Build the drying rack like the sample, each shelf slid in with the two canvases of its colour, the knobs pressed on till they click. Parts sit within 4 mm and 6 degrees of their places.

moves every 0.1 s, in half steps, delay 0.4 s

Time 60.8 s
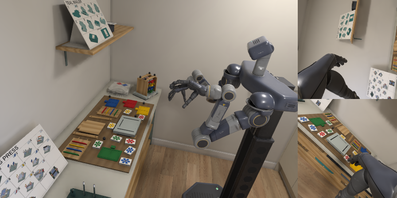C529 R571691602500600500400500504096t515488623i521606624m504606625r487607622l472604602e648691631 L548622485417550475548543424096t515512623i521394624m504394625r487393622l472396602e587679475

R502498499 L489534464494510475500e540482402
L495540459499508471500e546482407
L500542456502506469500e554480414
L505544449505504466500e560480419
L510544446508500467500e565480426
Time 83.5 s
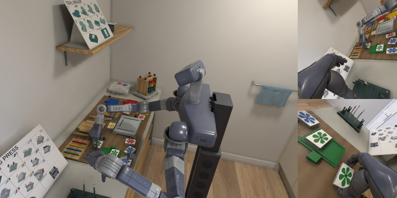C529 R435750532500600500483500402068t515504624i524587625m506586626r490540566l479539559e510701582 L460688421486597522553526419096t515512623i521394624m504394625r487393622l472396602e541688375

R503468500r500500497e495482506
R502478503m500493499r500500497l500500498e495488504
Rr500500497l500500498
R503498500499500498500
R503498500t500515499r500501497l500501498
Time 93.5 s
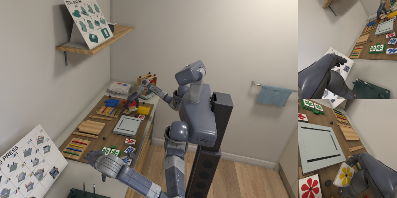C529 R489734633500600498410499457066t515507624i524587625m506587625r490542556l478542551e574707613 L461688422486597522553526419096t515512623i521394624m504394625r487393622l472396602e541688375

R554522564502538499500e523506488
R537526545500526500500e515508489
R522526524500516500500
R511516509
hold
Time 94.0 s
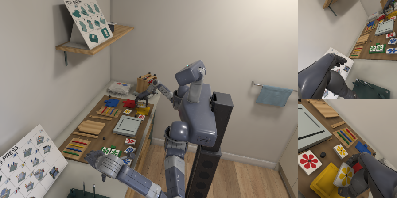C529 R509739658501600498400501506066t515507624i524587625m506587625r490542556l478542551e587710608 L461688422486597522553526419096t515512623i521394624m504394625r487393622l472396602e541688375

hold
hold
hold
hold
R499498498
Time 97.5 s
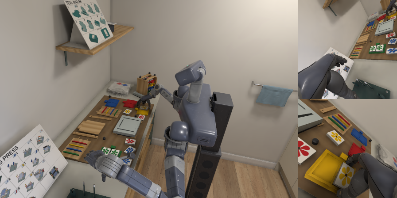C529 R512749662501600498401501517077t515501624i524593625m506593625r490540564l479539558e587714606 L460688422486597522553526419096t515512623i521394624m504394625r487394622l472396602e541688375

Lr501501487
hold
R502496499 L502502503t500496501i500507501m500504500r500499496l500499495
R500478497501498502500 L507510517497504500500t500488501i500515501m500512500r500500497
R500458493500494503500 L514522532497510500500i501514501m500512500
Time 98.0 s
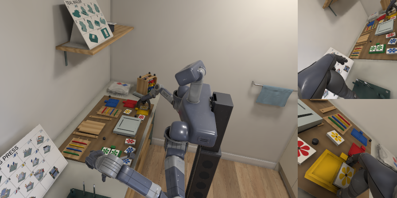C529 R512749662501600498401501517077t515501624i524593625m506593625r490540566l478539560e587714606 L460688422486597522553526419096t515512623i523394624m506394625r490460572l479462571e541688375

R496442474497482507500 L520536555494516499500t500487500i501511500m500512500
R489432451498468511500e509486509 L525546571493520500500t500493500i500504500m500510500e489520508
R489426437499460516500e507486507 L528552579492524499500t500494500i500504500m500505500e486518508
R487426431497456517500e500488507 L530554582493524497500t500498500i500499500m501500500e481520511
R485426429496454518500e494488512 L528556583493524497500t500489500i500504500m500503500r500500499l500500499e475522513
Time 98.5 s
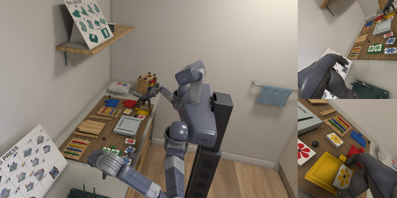C529 R512745662500600498401500515077t515501624i524593625m506593625r490540566l478539560e588713606 L462690425487597521550524417081t515502624i523408626m506404625r490460566l478461560e540690376

R484428427496452518500 L530556582492524499500t500498500i500501500m500503500r499500500l501500500e469518512
R484428427497452517500 L530556582492524499500t500490500i500505500m500506500r500500499l501500499e463514514
R485426429496456515500 L528556583492524499500t500503500i500499500m500501500r500499500l500500501
R485426429495466511500 L528556583493524500500i500499500m500499500
R483426429497480507500 L530554582493524500500r500500501
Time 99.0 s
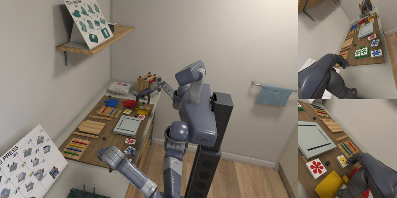C529 R507723643486599494405485474077t515501624i524593625m506593625r490540566l478539560e588709609 L469706449493599515530516406060t515489624i524415626m506413625r490460566l478461559e533696379

R483426426498490504500 L530554582493524497500e441508528
R484428427e491478514 L530554582493524497500
R486436436e492474516 L528556583493524500500
R487444445 L528554583493524500500
R491458457 L526550573494520499500
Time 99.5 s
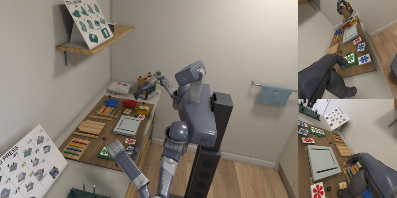C529 R502703623479597486419475447077t515501624i524593625m506593625r490540566l478539560e583704613 L477722472497600508507508401061t515491624i524415626m506415625r490460566l478461560e520700385

R494472472 L522546561494516499500
R499484486 L515538538497512500500
L509530519498506501500
L504516505
L503504500
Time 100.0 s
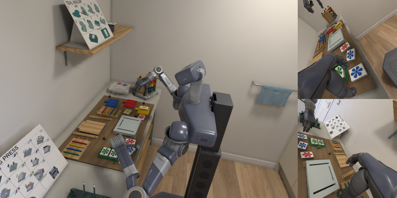C529 R499690609479597486419475447077t515501624i524593625m506593625r490540566l478539560e581699616 L484736492500600502488502401062t515491624i524415626m506415625r490460567l478461560e505702396

hold
hold
hold
hold
L500498497
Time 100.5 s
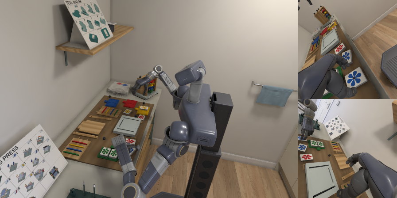C529 R498688608479597485419474447077t515501624i524593625m506593625r490540566l478539560e581699617 L486742498500600499482499402062t515491624i524415626m506415625r490460567l478461560e502705401

hold
L500500497
L500500497
hold
L503502498
L503516498502502499500
L503530498
L502532496e509508499
L500528497t500495500i500503500m500504500
L500520497i500504500m500505500
L502512499t500495500i500504500m500505500
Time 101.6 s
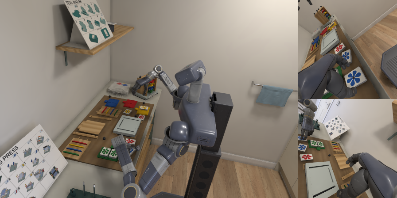C529 R498688608479597485419474447077t515501624i524593625m506593625r490540566l478539560e581699617 L486744497500600500482500402062t515491624i524415626m506415625r490460567l478461560e503706401

L502506499t500496500i500505500m500505500
Lt500496500i500505500m500505500
Lt500496500i500505500m500505500
Lt500501500i500506500m500500499
Lt500498500i500502500m500501500r500500499
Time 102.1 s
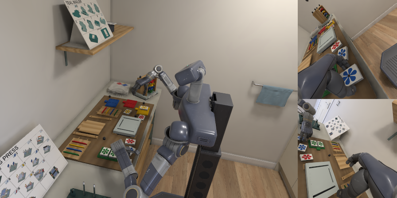C529 R498688608479597485419474447077t515501624i524593625m506593625r490540566l478539560e581699617 L486751497500600500481500402052t515486624i524419626m506420625r490460567l478461560e505708400

L502496499t500492499i500503499m500503499r500500498l501500498
L502480499t501485498i499504499m500506499r500500497l501500497
L502462499i499505499r500500497
L500440497t501486498i499507499m500507498r500500497l501500497
L500424497r500500497
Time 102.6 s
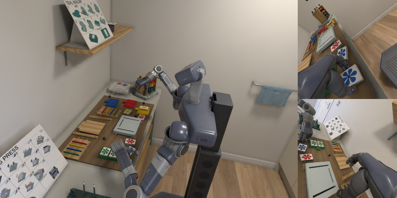C529 R498688608479597485419474447077t515501624i524593625m506593625r490540566l478539560e581699617 L486751497500600500481500402048t515486625i524424626m506423625r490460566l478461560e505708400

L503430498r500500497l500500498e473464500
L504448499r500500497l500500498
L502472499
L502490499r500499497l500499498
hold
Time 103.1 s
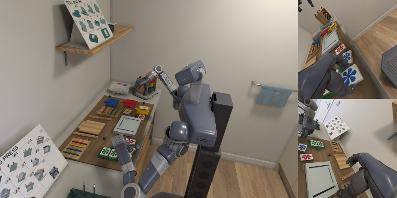C529 R498688608479597485419474447077t515501624i524593625m506593625r490540566l478539560e581699617 L486736497500600500481500402045t515484624i524424625m506424625r490460561l479461556e500701400

hold
Lr499499499l500499498
hold
L500500497
Lr500498499
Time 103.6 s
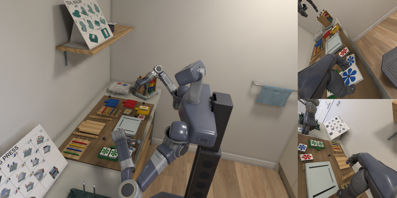C529 R498688608479597485419474447077t515501624i524593625m506593625r490540566l478539560e580699617 L486731497500600500481500402045t515484624i524424625m507424625r490459557l478459551e498700400

hold
L502500499
hold
B500499499
B502492492
B504480478
B505466462
B507454449
B508447441
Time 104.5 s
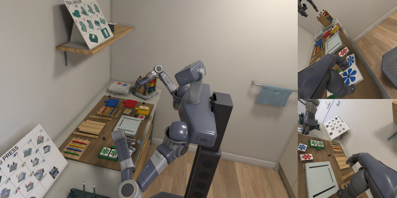C529 R499687609479597486419474447077t515501624i524593625m506593625r490540566l478539560e582699618 L486732498500600500481501402045t515484624i524424625m507424625r490457556l478459551e498700402

B508444438
B507445440
R503494490 B507451446
B506461455
B504473468
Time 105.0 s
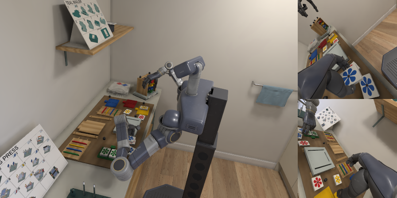C529 R521688643477597489411474462077t515501624i524593625m506593625r490540566l478539560e600699635 L489732536500600500464500407045t515484624i524424625m507424625r490457556l478459551e486700433

B502486484
B503493491
B508487482
B516474465
B522461450
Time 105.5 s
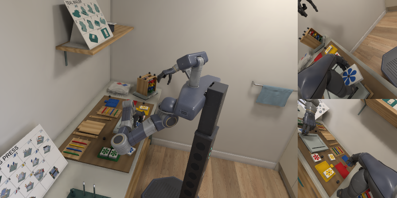C529 R550688673475597493406474478077t515501624i524593625m506593625r490540566l478539560e629699652 L500732573500600500449500414045t515484624i524424625m507424625r490457556l478459551e479700475

B526452440
B527448435
B527449436
B524455442
B519464453
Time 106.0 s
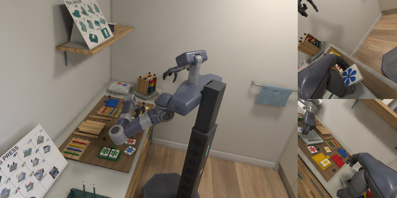C529 R566687690475597497404475489077t515501624i524593625m506593625r490540566l478539560e641699660 L505732596501600500439501420045t515484624i524424625m507424625r490457556l478459551e474700499

B513475467
B507488483
hold
hold
hold
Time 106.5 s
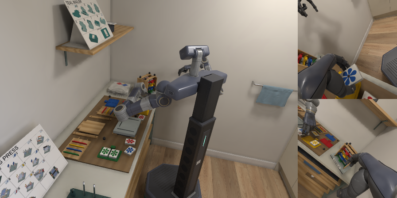C529 R604688720474597502404474510077t515501624i524593625m506593625r490540566l478539560e673699674 L524732642500600499423500436045t515484624i524424625m507424625r490457556l478459551e472700558

hold
hold
hold
hold
hold
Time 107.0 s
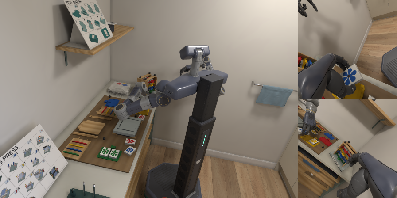C529 R604687719474597503404474511077t515501624i524593625m506593625r490540566l478539560e674699674 L524732642500600500423500436045t515484624i524424625m507424625r490457556l478459551e472700560

hold
L479496505500494500500
L455494513500488500500
L428500520500484500500
L408508527500478500500
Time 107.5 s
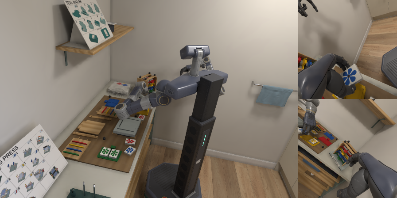C529 R605688720474597502404474511077t515501624i524593625m506593625r490540566l478539560e674699674 L524732643500600500423500437045t515484624i524424625m507424625r490457556l478459551e472700561

L398514530500474500500e498494494
L395514532501474502500e496492498
L393512533501474502500e496492505
L395512532501474502500e495490514
L395514532501474502500
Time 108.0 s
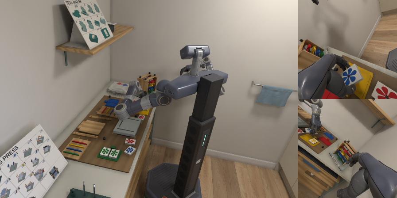C529 R605688720474597502404474511077t515501624i524593625m506593625r490540566l478539560e674699674 L507732649501600500433500426045t515484624i524424625m507424625r490457556l478459551e472699558

L396514534501474502500
L396512534500474503500
L395512532500474503500e493484537
L395512532501474502500e494482539
L397512532501476502500e497484547
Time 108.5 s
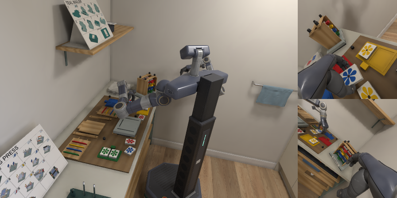C529 R605688720474597503404474511077t515501624i524593625m506593625r490540566l478539560e674699674 L475737659500600500455500411045t515484624i524424625m507424625r490457556l478459551e471697562

L405512529501478502500e499484550
L417512526501480502500e502484550
L441514518501484502500
L465516510501490502500
L485510503
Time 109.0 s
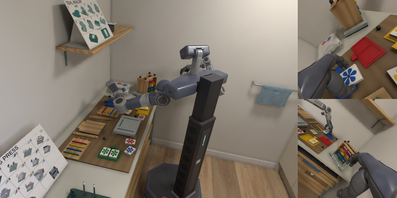C529 R605688720474597503404474511077t515501624i524593625m506593625r490540566l478539560e674699674 L447741668500600499477499403045t515484624i524424625m507424625r490457556l478459551e470693573

hold
hold
hold
hold
hold
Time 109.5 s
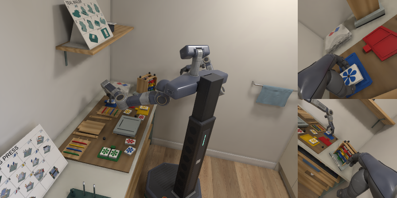C529 R605688720474597503404474511077t515501624i524593625m506593625r490540566l478539560e674699674 L437744671500600500485500401045t515484624i524424625m507424625r490457556l478459551e470692580

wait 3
L500510500498500501500
L501522502
L501522502
L502514499
L502508499
L500506497t501490499i500505500m499505500
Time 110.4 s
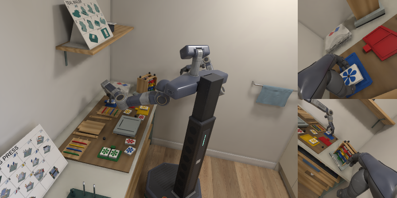C529 R605688720474597503404474511077t515501624i524593625m506593625r490540566l478539560e674699674 L437745671499600499485499401045t515484624i524424625m507424625r490457556l478459551e471692580

Lt500497500i500502500m500502500
Lt500501500i500499500m500499500
Lt500502500i500498500m500498500
Lt500503500i500496500m500497500
Lt500504500i500495500m500496500
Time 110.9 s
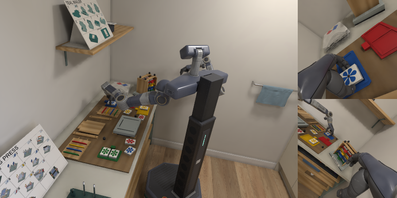C529 R605688720474597503404474511077t515501624i524593625m506593625r490540566l478539560e674699674 L437749672499600499485499401046t515484624i524424626m506423625r490457556l478459551e471694581

Lt500503500i500495500
L502500499m500497500
Lm500497500
Lr500501502l500501501
Lr500503503l500501503
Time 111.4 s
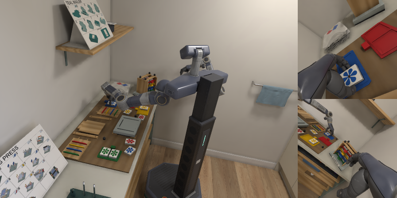C529 R605688720474597502404474511077t515501624i524593625m506593625r490540566l478539560e674699674 L437749671499600499485499401053t515488624i524420626m506421625r490457556l478459551e471694581

Lt500499500r500502506l501502506
Lr500500504
L500494497r500500503
L502480496r500500502l500500503
L505464494t500504500i500495500m500496500r500500502l500500502
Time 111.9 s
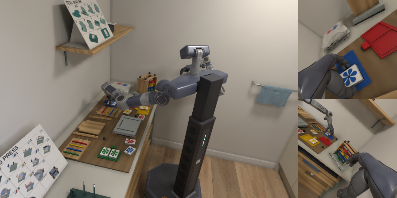C529 R605688720474597502404474511077t515501624i524593625m506593625r490540566l478539560e674699674 L437749672499600499485499401058t515490624i524417625m506417625r490458558l478460552e472694581

L525454480500504500500t500513500i500487500m500488500r500500502l500500502
L547454463500508500500t500512500r500500502e488494442
L564466449500510500500e493504429
L574478442502512499500e500514428
L578490441500514497500m500499500e507518431
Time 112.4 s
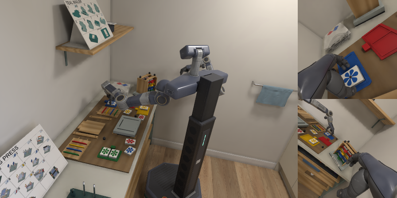C529 R605688720474597502404474511077t515501624i524593625m506593625r490540566l478539560e674699674 L438745671499600499485499401059t515490624i524416626m506416625r490459563l478461558e471693580

L580496440500514497500e512520435
L580500440499514498500e515522439
L576502442499512498500e519522444
L568508448499512498500e520522453
L555512457500510497500e519520461
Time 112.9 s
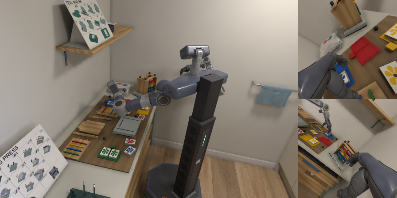C529 R605688720474597503404474511077t515501624i524593625m506593625r490540566l478539560e674699674 L455738658499600500476499403082t515502624i524405625m506405625r490459565l478461559e470695561

L536520471
L519522486500504500500
L508514494
hold
hold
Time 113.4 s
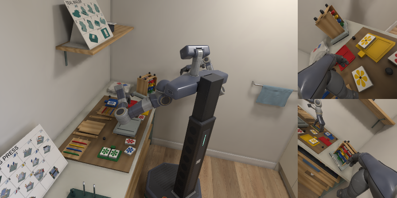C529 R605688720474597502404474511077t515501624i524593625m506593625r490540566l478539560e674699674 L475740643499600500465500406082t515502624i524405625m506405625r490459565l478461559e476702545

hold
L500514497
L500532497499500498500
L500534497
L500528500t500496500i500504500m500504500
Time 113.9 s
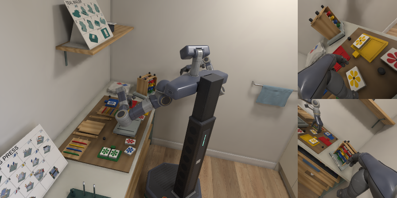C529 R605688720474597502404474511077t515501624i524593625m506593625r490540566l478539560e674699674 L476742642499600500463500407082t515502624i524405625m506405625r490459565l478461559e477703544

L500520500t500495500i500505500m500505500
L500512497t500495500m500505500
L500504497t500496500i500505500m500505500
Lt500496500i500505500m500505500
Lt500496500i500505500m500505500
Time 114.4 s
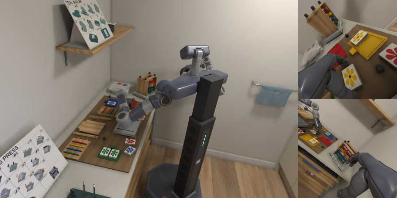C529 R605688720474597502404474511077t515501624i524593625m506593625r490540566l478539560e674699674 L476749642500600499463499407078t515500624i524407625m506407625r490459565l478461559e478706544

Lt499500500i499500500m500501500
Lt500495500i500502500m500502500
Lt500489500i500504500m500504500r500500498l501499498
L500492497t501485500i500506500m500506499r500500497
L500482497t501487500l501500497
L500472497t501486500i499508500m500508499r500500497l500500498e490484500
L502468499r500500497l500500498e490482500
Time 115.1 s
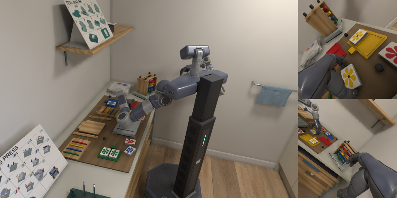C529 R605688720474597502404474511077t515501624i524593625m506593625r490540566l478539560e674699674 L476751642500600499463499407068t515496624i523413625m506413625r490459565l478461559e479707544

L502478499l500500498e494488502
Lr500500497l501499498e498496501
hold
Li500507500r500499497l500499498
L502498499500502500500
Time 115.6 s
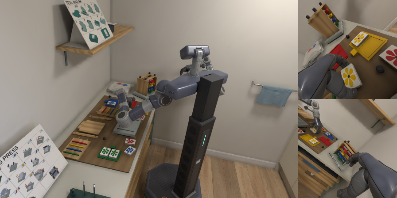C529 R605688720474597502404474511077t515501624i524593625m506593625r490540566l478539560e674699674 L476745642500600499463499407065t515494625i524414625m506413625r490459561l479460556e478704544

L510490500500510500500
L520480503500522500500r499499499l500499498
L532480504502536499500
L540484503500546500500
L545486504500552500500e481482541
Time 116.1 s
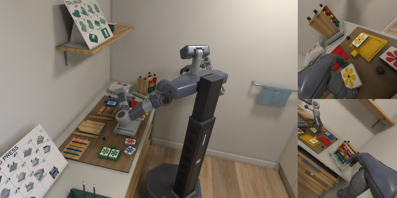C529 R605688720474597502404474511077t515501624i524593625m506593625r490540566l478539560e674699674 L477744642500600499460499408065t515494625i524414625m507414625r490459557l479459552e477703545

L548488505500554500500e481482546
L548490505500556500500e485486551
L549492506499556498500e488488555
L549496506499554498500e491488559
L546498506500554500500e493488559
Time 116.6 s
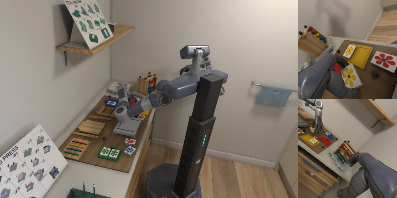C529 R605688720474597503404474511077t515501624i524593625m506593625r490540566l478539560e674699674 L487740644500600500429500429065t515494625i524414625m507414625r490458556l478458551e474700551

L546502506500554500500e497490561
L546504506500554500500e501490563
L542510504500550500500e505492558
L537514503499542498500
L527518503499530498500
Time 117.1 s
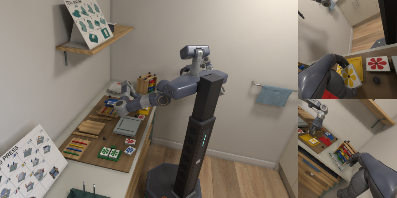C529 R605688720474597503404474511077t515501624i524593625m506593625r490540566l478539560e674699674 L501739646500600499402500480065t515494625i524414625m507414625r490458556l478458551e471696569

L517520500500518500500
L508514497500508500500
hold
hold
hold
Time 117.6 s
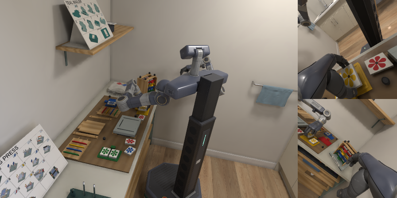C529 R605688720474597502404474511077t515501624i524593625m506593625r490540566l478539560e674699674 L509742648500600499401500513065t515494625i524414625m507414625r490458556l478458551e472696580

L502512499503500500500
L502524499
L500524497
L499516498
L499508498
L500504497t501489500i499505500m499505500r500499499
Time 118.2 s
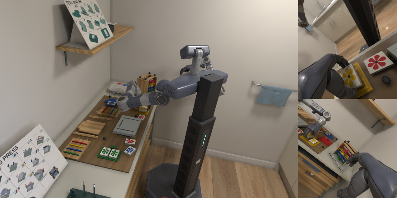C529 R605688720474597502404474511077t515501624i524593625m506593625r490540566l478539560e674699674 L510745648500600499401500515065t515494625i524414625m507414625r490458556l478458551e473697581

L500502497t500496500i500502500m500502500r500499500
Lt500501500i500499500m500499500r500501500
Lt500502500i500498500m500498500r500501500
Lt500503500i500496500m500496500
Lt500503500i500496500m500495500
